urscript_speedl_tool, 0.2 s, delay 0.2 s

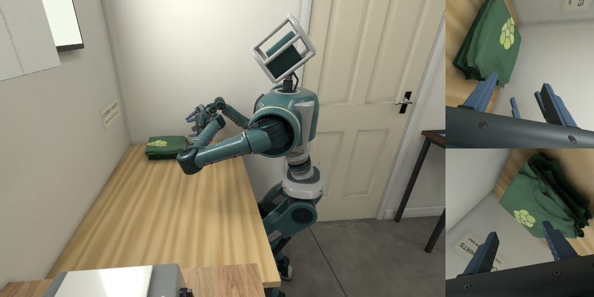R -194 494 1345, -82 57 -3, 51 72 -47, 66. L -177 461 1186, -71 38 59, -11 -89 44, 66. Base. Camera 1458, -1 44 90, 100 2 0

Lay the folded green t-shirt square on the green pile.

speedl(in_tool([-0.054, -0.036, -0.014, 0.06, -0.12, 0.53]), a=5) # right
rq_move(70) # right
speedl(in_tool([0.065, 0.054, -0.014, -0.13, 0.00, 0.71]), a=5) # left
rq_move(70) # left
set_base([0.000, 0.000, 0.00])
